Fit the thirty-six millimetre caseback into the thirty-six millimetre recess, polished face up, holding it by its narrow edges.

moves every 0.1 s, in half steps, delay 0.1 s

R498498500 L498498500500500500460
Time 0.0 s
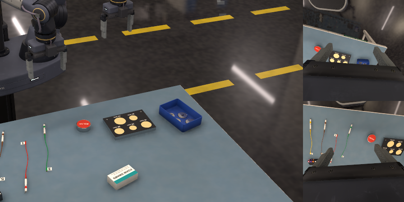C534 R428725608500600500579500561110e356644630 L483721684500600500579500561110e431641739

L507502493500504500460
L523510481500510500460
L543518468500518500500
L557526455498524498460
L567532447498528498460
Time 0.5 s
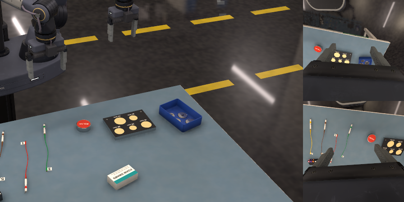C534 R428725608500600500579500561110e356644630 L492725677499600500586501550078e440642731

L574536441498530498461
L578538439498532498500
L578540439498534498500
L576542439500534498500
L576544439500532498500
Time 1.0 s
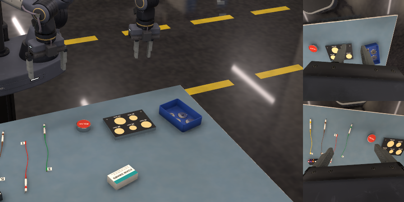C534 R428725608500600500579500561110e356644630 L513736661499600499598501522039e460651712

L574546441498532498500
L574548441498534498500
L573550444498532498500
L569554442498532498500
L567562447498532498500
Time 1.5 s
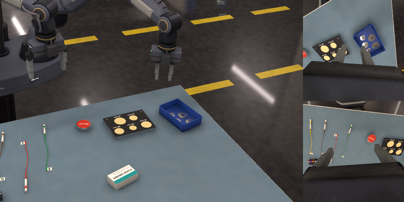C534 R428725608500600500579500561110e356644630 L534750645498600498600501491039e477672695

L564570449498534498500
L551570458497530496500
L537568469497526496500
L521554484498520498500
L509540492498514498500
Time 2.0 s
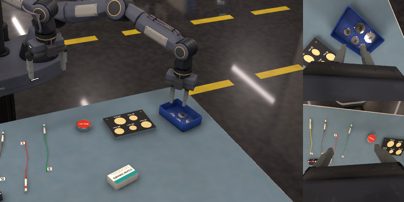C534 R428725608500600500579500561110e356644630 L547768635498600497595501467039e485694684

L502522498500508498500
L498508498
L498498500
hold
hold
hold
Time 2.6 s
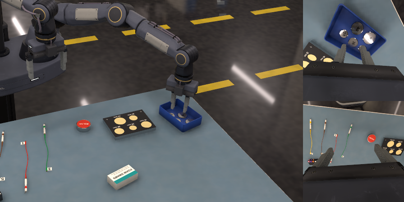C534 R428725608500600500579500561110e356644630 L548772635499600497593500463039e486699682

hold
L494496501
L494494501
hold
R496500501
L496498501
hold
L498500500506504497500
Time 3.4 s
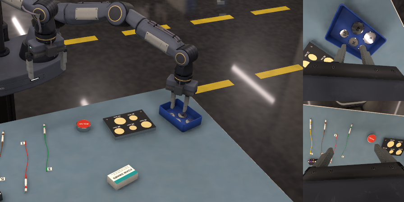C534 R428725609500600500579500561110e356644630 L547772635499600497593500463039e486699683

L500502502511508494500
L500504500517512491500
L500502502522514490500
L500502502524516489500
L501504504522514488500
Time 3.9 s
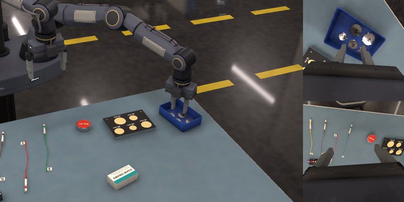C534 R428725609500600500579500561110e356644630 L548773635505599509589500455039e484702677

L498514502513508492500
L494526501
L494534501
L494538499
L494532499
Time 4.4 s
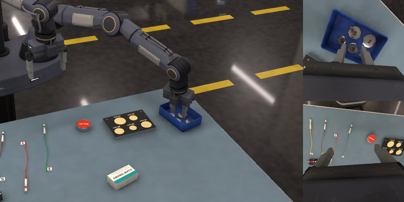C534 R428725609500600500579500561110e356644630 L548779635511598519586500449039e482706673

L496524499
L496512501
L496506501
hold
hold
